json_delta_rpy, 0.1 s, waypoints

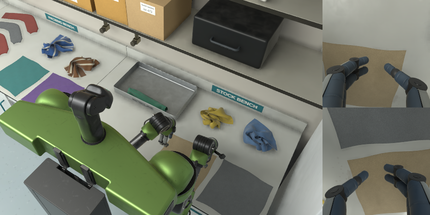R 494 -185 77, 0 0 -100, -100 6 0, 32, tips 0 -25 145, 12 24 147, -12 24 146. L 492 40 77, 0 0 -100, 100 0 0, 32, tips 0 25 146, 12 -24 147, -12 -24 146. Base. Camera -282 -434 1437, 53 35 -77, 54 -84 -1

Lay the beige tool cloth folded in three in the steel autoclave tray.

{"right": {"position": {"x": 0.0, "y": -3.8, "z": -28.1}, "rotation": {"roll": 0.0, "pitch": -0.1, "yaw": 0.9}, "thumb": {"thumb_x": 0.0, "thumb_y": 1.0, "thumb_z": -0.1}, "index": {"index_x": 0.0, "index_y": 0.1, "index_z": -0.1}, "middle": {"middle_x": 0.0, "middle_y": 0.1, "middle_z": -0.1}}, "left": {"position": {"x": 0.8, "y": -2.2, "z": -28.7}, "rotation": {"roll": 0.0, "pitch": 0.1, "yaw": 0.1}, "thumb": {"thumb_x": 0.0, "thumb_y": 0.1, "thumb_z": 0.0}, "index": {"index_x": 0.0, "index_y": -0.1, "index_z": -0.1}, "middle": {"middle_x": 0.0, "middle_y": -0.1, "middle_z": -0.1}}, "base": {"forward": 0.0, "left": 0.1, "turn_left": 0.0}}
